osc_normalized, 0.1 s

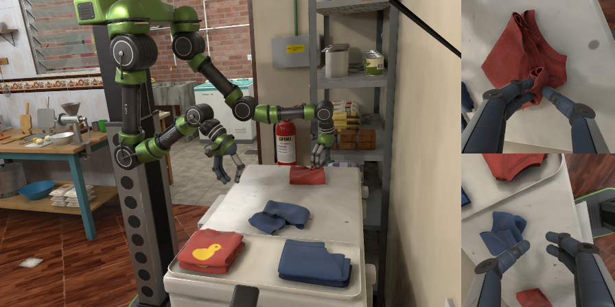R 404 -266 152, 14 -2 -99, -95 26 -14, 25, tips 0 -22 145, 12 20 147, -12 20 146. L 647 181 43, -26 -37 -89, 50 74 -45, 11, tips 0 15 145, 12 -14 147, -12 -13 146. Base. Camera 790 -1316 598, -32 90 -30, 95 31 -9

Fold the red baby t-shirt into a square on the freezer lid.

[0.000, 0.000, 0.000, 0.000, 0.000, 0.000, 0.62, 0.000, 0.000, 0.000, 0.000, 0.000, 0.000, 0.000, 0.000, 0.000, -0.004, 0.002, 0.003, 0.000, 0.000, 0.000, 0.52, 0.000, -0.006, 0.002, 0.000, 0.000, 0.000, 0.000, 0.000, 0.000, 0.000, 0.000, 0.000]
